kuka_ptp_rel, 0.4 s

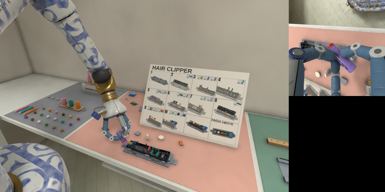R joints -23 52 -15 105 -15 45 -37, 444 -24 67, -24 -43 -87, 42 76 -50, 14, tips 0 -13 130, 16 6 132, -15 5 132. Torso joints 579. Base. Camera 68 -306 467, 80 40 -44, 44 -90 -2

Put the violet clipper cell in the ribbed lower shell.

PTP_REL {A1 0.38, A2 -0.59, A3 -1.02, A4 2.50, A5 -5.99, A6 -5.42, A7 -5.19}
GRIP(0.3)
